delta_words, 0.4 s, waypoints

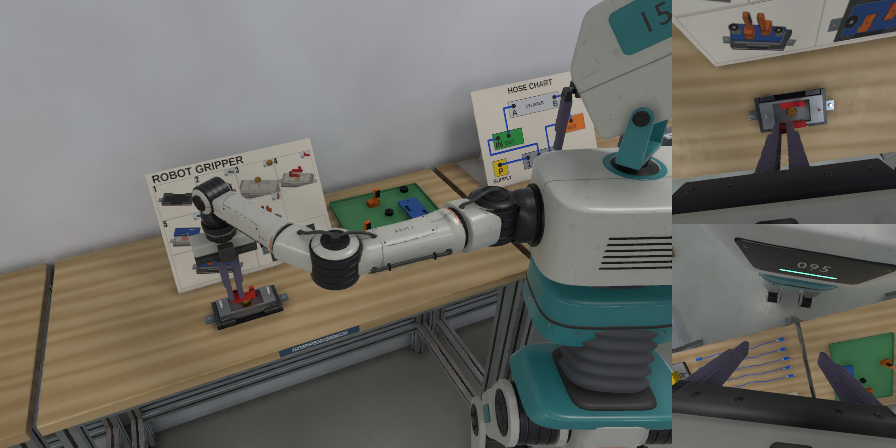R 528 547 1012, 0 100 0, -100 0 3, 128. L -269 790 847, 0 100 0, 93 0 36, 11. Base. Camera 868, -3 59 81, 100 5 0

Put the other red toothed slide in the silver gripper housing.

R right 0 L down 14 away 1 tipaway 0 close 11 B500500500
